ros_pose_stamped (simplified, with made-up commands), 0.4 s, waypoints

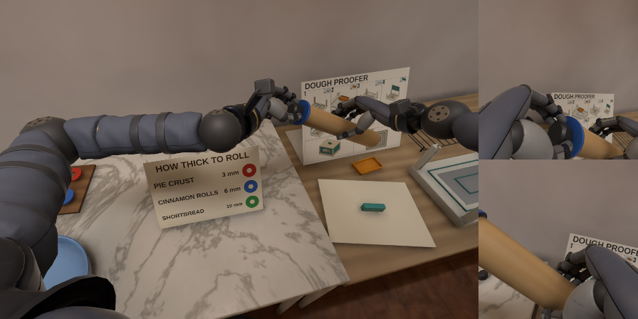R 649 -80 239, -1 54 -84, 88 41 25, 41, tips 16 17 124, 21 74 125, 4 74 125, -12 74 121, -27 72 109. L 574 39 321, 46 -74 -49, -89 -43 -18, 24, tips 16 -28 123, 23 -66 124, 5 -68 125, -10 -40 63, -21 -39 57. Base. Camera 124 24 659, 61 20 -77, 31 -95 0
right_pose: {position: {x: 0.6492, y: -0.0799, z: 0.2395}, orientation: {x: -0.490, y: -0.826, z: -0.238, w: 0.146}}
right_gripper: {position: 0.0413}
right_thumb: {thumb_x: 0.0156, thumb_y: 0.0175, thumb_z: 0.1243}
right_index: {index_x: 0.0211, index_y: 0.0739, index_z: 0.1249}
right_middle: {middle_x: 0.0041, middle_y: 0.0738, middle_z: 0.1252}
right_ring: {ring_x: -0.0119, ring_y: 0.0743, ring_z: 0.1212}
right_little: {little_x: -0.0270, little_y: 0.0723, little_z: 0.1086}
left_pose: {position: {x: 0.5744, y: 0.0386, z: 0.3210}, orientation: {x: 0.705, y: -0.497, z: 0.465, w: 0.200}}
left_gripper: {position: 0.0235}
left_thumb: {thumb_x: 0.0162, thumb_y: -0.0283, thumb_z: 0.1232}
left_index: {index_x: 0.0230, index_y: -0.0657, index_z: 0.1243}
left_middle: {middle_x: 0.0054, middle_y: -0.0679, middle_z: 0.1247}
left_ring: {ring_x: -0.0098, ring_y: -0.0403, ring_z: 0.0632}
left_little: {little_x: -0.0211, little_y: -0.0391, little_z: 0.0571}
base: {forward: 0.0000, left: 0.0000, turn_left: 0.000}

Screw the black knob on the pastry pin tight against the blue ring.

right_pose: {position: {x: 0.6486, y: -0.0801, z: 0.2407}, orientation: {x: -0.490, y: -0.826, z: -0.237, w: 0.146}}
right_gripper: {position: 0.0266}
right_thumb: {thumb_x: 0.0169, thumb_y: 0.0604, thumb_z: 0.1083}
right_index: {index_x: 0.0197, index_y: 0.0520, index_z: 0.1190}
right_middle: {middle_x: 0.0047, middle_y: 0.0600, middle_z: 0.1205}
right_ring: {ring_x: -0.0114, ring_y: 0.0675, ring_z: 0.1196}
right_little: {little_x: -0.0266, little_y: 0.0694, little_z: 0.1094}
left_pose: {position: {x: 0.5719, y: 0.0391, z: 0.3213}, orientation: {x: 0.417, y: -0.755, z: 0.506, w: -0.021}}
left_gripper: {position: 0.0083}
left_thumb: {thumb_x: 0.0162, thumb_y: -0.0473, thumb_z: 0.1173}
left_index: {index_x: 0.0219, index_y: -0.0567, index_z: 0.1223}
left_middle: {middle_x: 0.0056, middle_y: -0.0558, middle_z: 0.1207}
left_ring: {ring_x: -0.0097, ring_y: -0.0403, ring_z: 0.0585}
left_little: {little_x: -0.0207, little_y: -0.0391, little_z: 0.0542}
